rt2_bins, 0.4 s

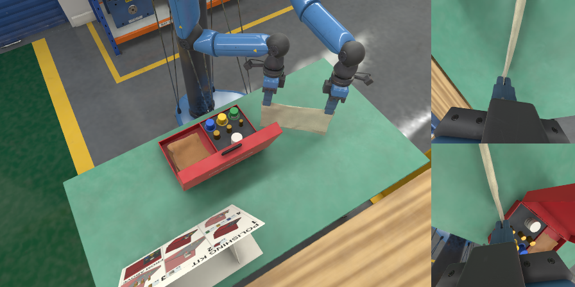R 409 -195 968, 10 -22 -97, 42 -88 24, 3. L 609 -98 968, 10 -22 -97, -42 88 -24, 3. Base. Camera 679 -813 1843, -32 37 -88, 80 60 -4

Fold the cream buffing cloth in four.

0 118 158 103 117 122 108 241 125 142 102 117 123 107 240 128 128 128
